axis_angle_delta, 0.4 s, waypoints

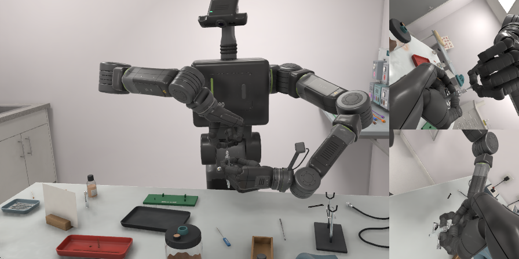R 446 -28 211, -4 5 -100, -36 93 6, 0, tips 18 37 106, 19 53 108, 7 44 67, -10 40 60, -21 40 54. L 437 -40 176, -65 -73 21, -75 67 2, 0, tips 18 -36 106, 19 -55 108, 7 -45 62, -11 -43 55, -23 -42 51. Base. Camera 1377 -72 502, -97 -5 -24, -4 100 -4

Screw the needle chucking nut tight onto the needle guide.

right position: 0.1 -0.2 -0.1; rotation: -0.02 0.01 -1.00 33.3; thumb: 0.1 0.5 -0.2; index: 0.1 -0.4 -0.3; middle: 0.0 0.0 -0.4; ring: 0.0 0.1 -0.3; little: 0.0 0.1 -0.3
left position: 0.0 0.0 0.0; thumb: 0.2 -1.9 -1.1; index: 0.5 2.0 -1.8; middle: 0.0 0.0 -0.1; ring: 0.0 0.0 0.0; little: 0.1 0.0 -0.1
